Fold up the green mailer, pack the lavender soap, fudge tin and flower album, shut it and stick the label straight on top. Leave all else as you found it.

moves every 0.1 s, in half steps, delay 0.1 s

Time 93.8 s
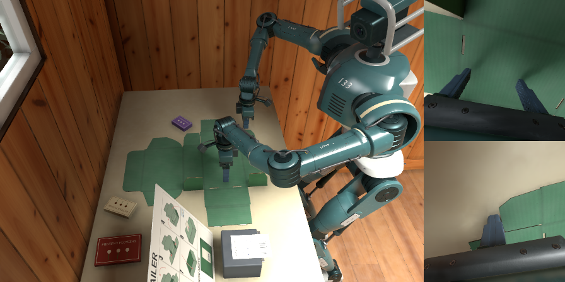C543 R533752544500600499505499400000e556667608 L508751478500600497495503600086e546678417

L500530500e503518504
L500532500e502518505
R499512497 L501530498496500498500
hold
hold
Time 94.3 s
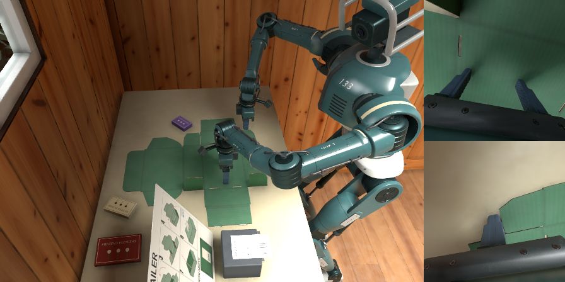C543 R533753544500600500504500400000e555666608 L508752478499600499495501600085e546679417

R495508493500498500500
R491504487500496500500
R491502487
R493498492
R495490493
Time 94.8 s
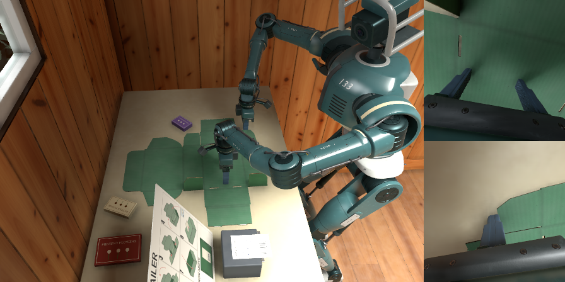C543 R533753543500600501506501400000e554666607 L508752478500600499495501600085e546679417

R494480490
R496466487
R496452478
R498444461
R499444441
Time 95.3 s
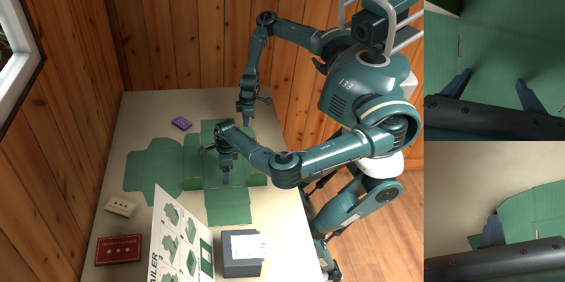C543 R533747541500600501506501400000e554663607 L508752478500600499495501600085e546679417

R500462412
R502490391e444492417
R505524394e444510404
R504546408e454524414
R502568429
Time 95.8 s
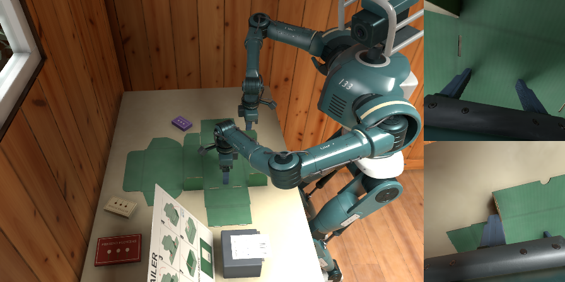C543 R534740520500600501506501400000e543660590 L508752478500600499495501600085e546679417

R500576451
R499554475
R497518492
R501500498
R507482504
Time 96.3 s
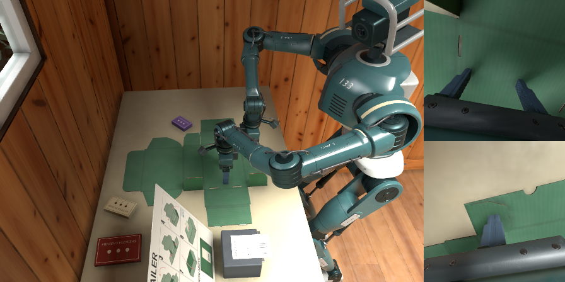C543 R534751510499600501506501400000e538667579 L508752478499600499495501600085e546679417

R531458514
R551444528
R566462543
R565490553
R533506550
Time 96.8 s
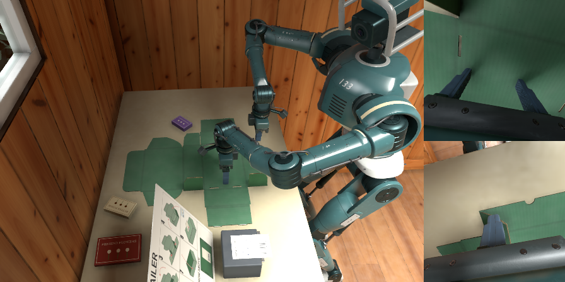C543 R547741517499600500506500400000e542662589 L508752478500600499495501600085e546679417

R496510538
R485508521
hold
hold
hold
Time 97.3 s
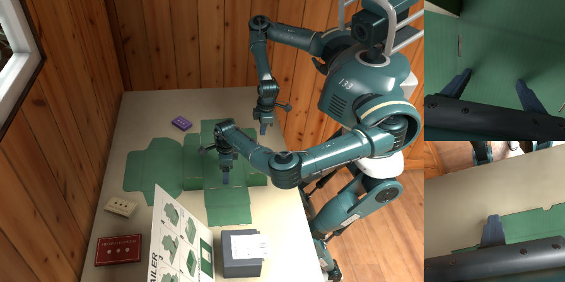C543 R548743523500600500506500400000e545663594 L508752478500600499495501600085e546679417

hold
R496502500
R494504499
hold
hold
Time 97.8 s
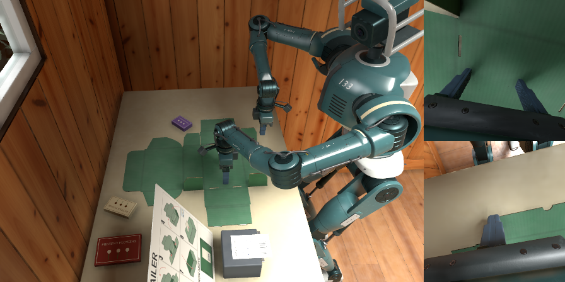C543 R548743523500600500506500400000e545663594 L508752478500600499495501600085e546679417

hold
R482500500e499490497
R467496499
R459484497
R459474497
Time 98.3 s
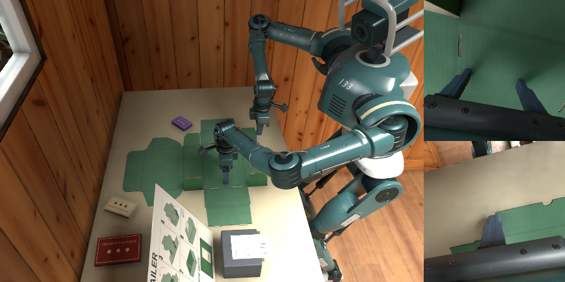C543 R544742523500600500506500400000e545661593 L508752478500600499496501600085e546679417

R450468497
R439468496
R428476495499500502500
R420488493
R422508494
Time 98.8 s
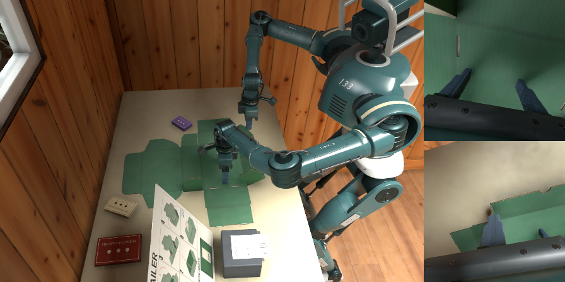C543 R531733522501600500506500400000e545658593 L507752479499600499495501600086e546679417

R428524495
R443536498
R460542500
R479540498
R490534497
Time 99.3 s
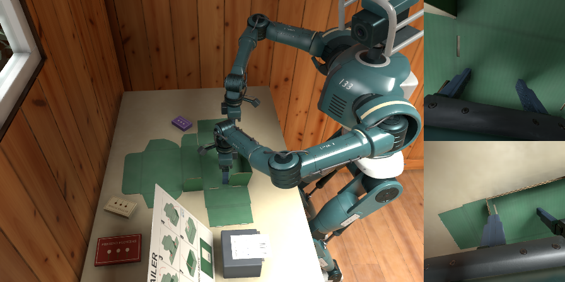C543 R515734521497600500506500400000e542659588 L507752479499600499495501600086e546679417

R499518497
R503502499e499494497
R491478504498500495500
R470462514
R437482535
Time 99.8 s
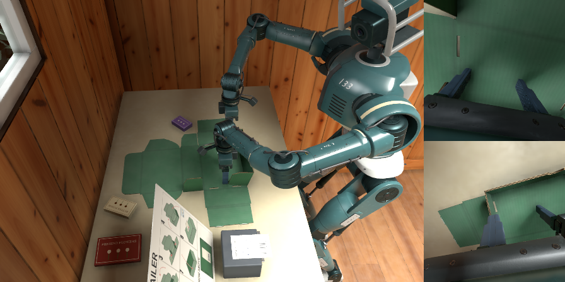C543 R512730522500600500507500400000e542657588 L507752479499600499495501600086e546679417

R412518554
R401544562
R400554559
R405560555500500500500
R410564548
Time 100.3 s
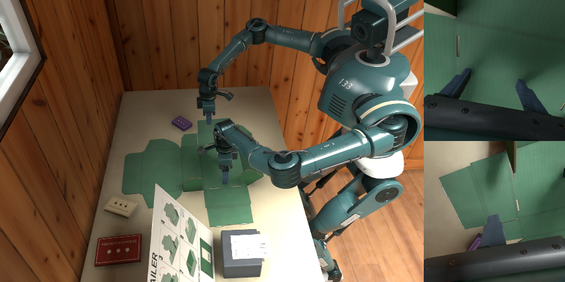C543 R489739536501600500506500400000e541665586 L507752479499600499495501600086e546679417

R431566534
R454564519
R476554508
R489542499
R496524498
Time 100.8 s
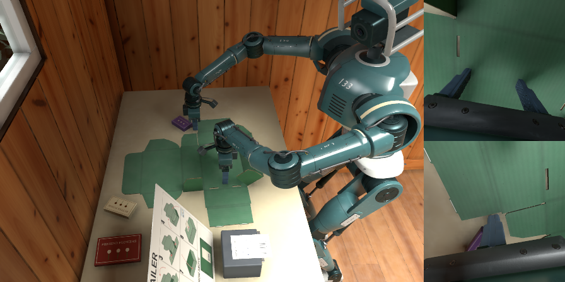C543 R478753542500600500506500400000e538674579 L507752479499600499495501600086e546679417

hold
R498510499
hold
R497510496
R484508483498496499500
R471506469498492499500
R474504471
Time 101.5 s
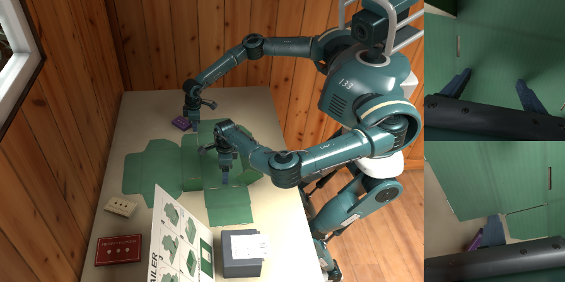C543 R477753541500600500507500400000e538675577 L507752479499600499495501600086e546679417

R489500486
R496492491
R496482491
R497466485
R497454476
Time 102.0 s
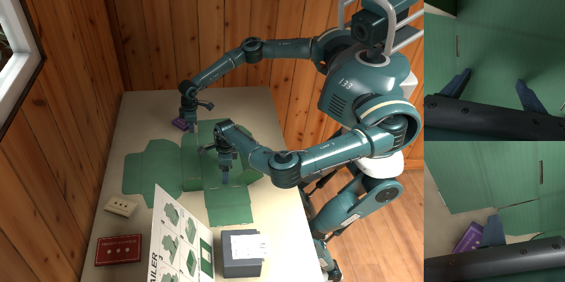C543 R475752538500600501510501400000e537675573 L507752479499600499495501600086e546679417

R499446459
R502444438
R507462412
R511490391498498499500e488488431
R512530389e490514419
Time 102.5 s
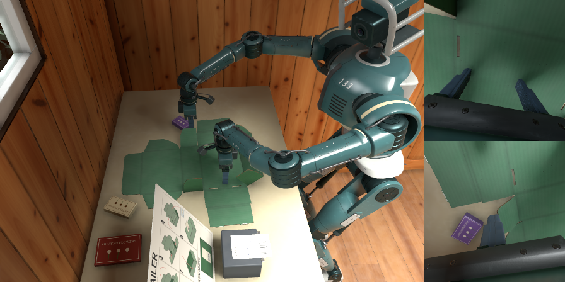C543 R475738528500600500509500400000e535668569 L507752478499600499495501600086e546679417

R508548405e497530422
R507572429e502544429
R504578453
R501554476
R497520492
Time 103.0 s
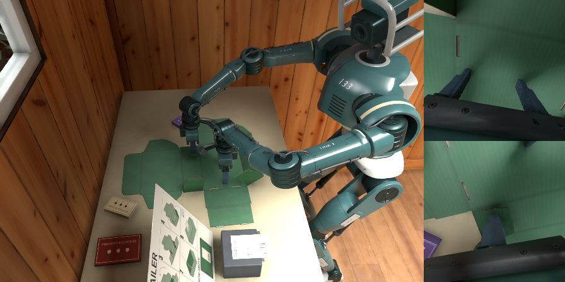C543 R477751506500600501510501400000e535676549 L507752478499600499495501600086e546679417

R491504495498500504500
R479486498497500510500
R453462505495500518500
R432446515498500521500
R415460526498500521500
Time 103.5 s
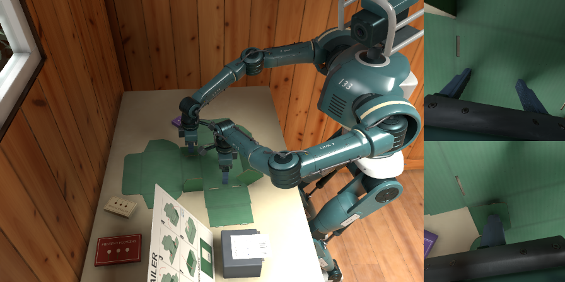C543 R473747506493600499510500401000e534673550 L507752478499600499495500600086e546679417

R410484535496500521500
R446504540498500513500
R487508538
R504508527
hold
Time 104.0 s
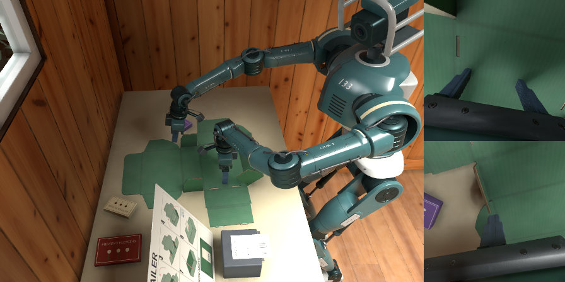C543 R459742516480598498510500401000e534673552 L507752478499600499495501600086e546679417

hold
hold
hold
hold
R500504500
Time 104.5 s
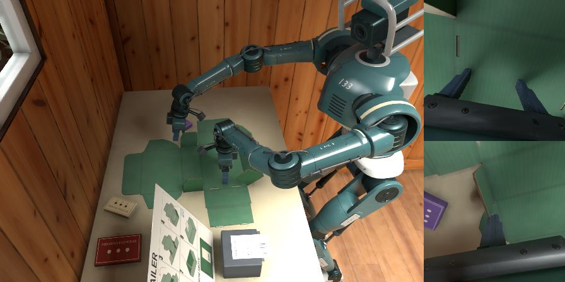C543 R459742516480598498510500401000e534673552 L507752478499600499495501600086e546679417

hold
hold
hold
R513502500
R527496500500498500500
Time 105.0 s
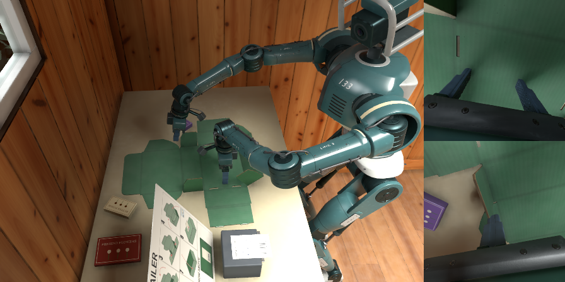C543 R460742516480598498510500401000e534672555 L507752478499600499495500600086e546679417

R534486504
R538478504
R549476505
R558476505
R566486507502500496500
